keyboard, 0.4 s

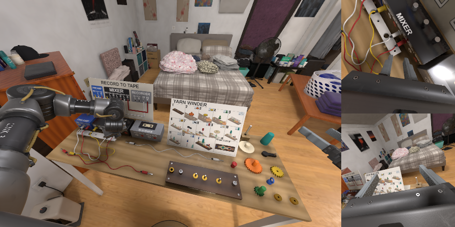R 472 292 242, -11 7 99, 98 18 10, 110. L -337 569 458, -38 84 39, 79 7 61, 29. Base. Camera 1441, 0 66 75, 100 0 0

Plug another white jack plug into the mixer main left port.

L> d84 f2 s24 i1 q15 l3
